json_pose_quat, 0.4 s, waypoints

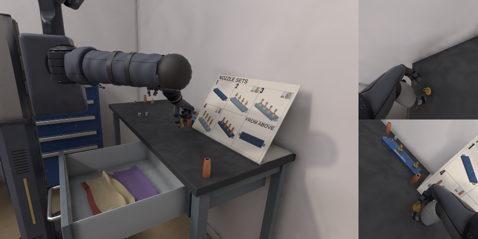R 515 -175 842, 0 0 -100, 98 20 0, 9, tips 15 30 124, 15 62 125, 7 45 63, -10 42 56, -22 42 51. L 657 449 869, -1 0 -100, -95 -30 1, 36, tips 15 -21 125, 24 -73 126, 6 -72 125, -10 -40 66, -21 -39 60. Base. Camera 4 -938 1147, 52 80 -30, 84 -54 3
{"right": {"position": [0.515, -0.175, 0.842], "rotation": [0.001, 0.633, 0.774, 0.001], "gripper": 0.009, "thumb": [0.015, 0.030, 0.124], "index": [0.015, 0.062, 0.125], "middle": [0.007, 0.045, 0.063], "ring": [-0.010, 0.042, 0.056], "little": [-0.022, 0.042, 0.051]}, "left": {"position": [0.657, 0.449, 0.869], "rotation": [0.001, 0.806, -0.592, -0.003], "gripper": 0.036, "thumb": [0.015, -0.021, 0.125], "index": [0.024, -0.073, 0.126], "middle": [0.006, -0.072, 0.125], "ring": [-0.010, -0.040, 0.066], "little": [-0.021, -0.039, 0.060]}, "base": [0.000, 0.000, 0.000]}

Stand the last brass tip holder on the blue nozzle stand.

{"right": {"position": [0.539, -0.116, 0.862], "rotation": [0.000, 0.651, 0.759, -0.002], "gripper": 0.000, "thumb": [0.016, 0.042, 0.120], "index": [0.017, 0.052, 0.122], "ring": [-0.010, 0.043, 0.056]}, "left": {"position": [0.658, 0.448, 0.834], "rotation": [0.001, 0.806, -0.592, -0.002], "index": [0.024, -0.072, 0.126], "middle": [0.006, -0.073, 0.125]}}
